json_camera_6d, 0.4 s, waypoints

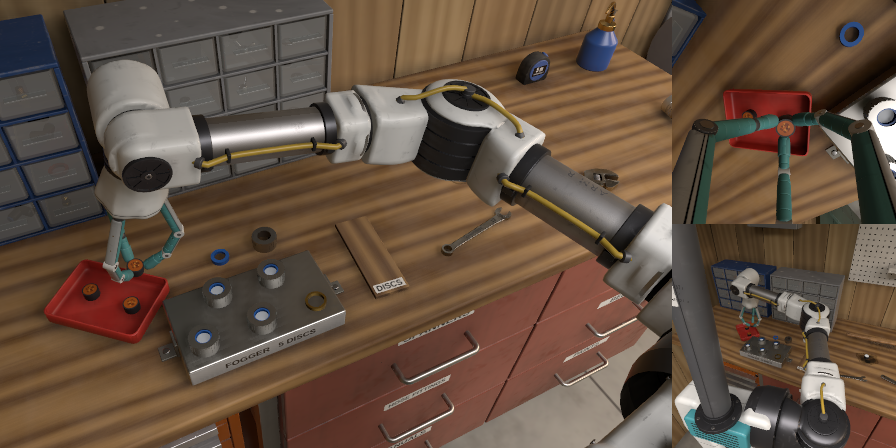R -290 57 816, -25 62 74, 68 66 -33, 19, tips 0 -14 199, 15 9 199, -15 9 199. Camera 725, 4 -69 -72
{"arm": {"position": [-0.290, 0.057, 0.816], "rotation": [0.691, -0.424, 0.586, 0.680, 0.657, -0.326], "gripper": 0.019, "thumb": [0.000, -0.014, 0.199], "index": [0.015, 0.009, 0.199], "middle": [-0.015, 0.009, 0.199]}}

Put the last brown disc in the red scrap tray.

{"arm": {"position": [-0.336, 0.062, 0.827], "rotation": [0.698, -0.396, 0.596, 0.651, 0.698, -0.298], "gripper": 0.005, "thumb": [0.000, -0.006, 0.197], "index": [0.005, 0.003, 0.196], "middle": [-0.006, 0.003, 0.196]}}
